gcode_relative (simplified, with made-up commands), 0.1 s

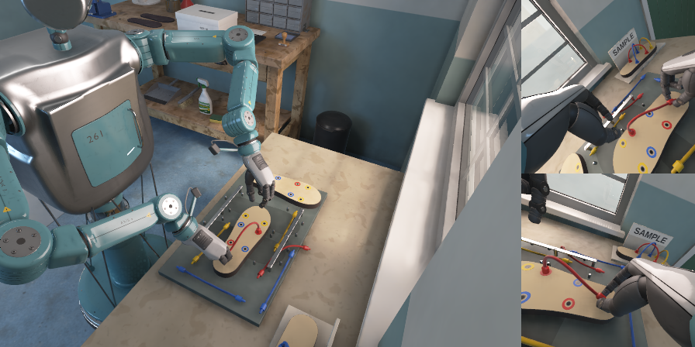R 536 -59 62, 10 36 -93, 97 -26 0, 1, tips 16 35 124, 16 58 126, 7 45 63. L 559 84 157, -3 -11 -99, -97 25 0, 9, tips 15 -30 125, 15 -64 125, 7 -44 75. Base. Camera 841 -498 817, -32 68 -65, 89 45 3

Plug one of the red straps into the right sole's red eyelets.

T1 G91 G1 X0.0 Y0.0 Z0.0 A0.0 B0.0 C0.0 S0.0
T1 M100 (thumb) -0.3 -4.5 0.9
T1 M100 (index) -0.2 5.6 1.5
T2 G91 G1 X0.0 Y0.0 Z0.0 A0.0 B0.0 C0.0 S9.4
